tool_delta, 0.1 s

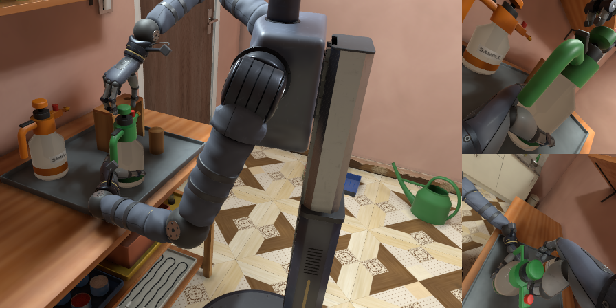R -280 483 1106, -2 100 0, -64 -1 -77, 52, tips 15 13 124, 24 80 126, 6 80 125, -10 40 66, -21 39 60. L -272 681 1109, 55 21 81, 80 14 -58, 95, tips 15 3 125, 21 -111 119, 4 -102 127, -13 -103 123, -28 -105 101. Base. Camera 1558, 3 49 87, 100 -6 0

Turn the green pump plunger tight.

R500500500500500499501t500499501i499500500r500500500l500500500 L500500500500499500485t499467501i501508503m501525498r501506501l500500500 B500500500
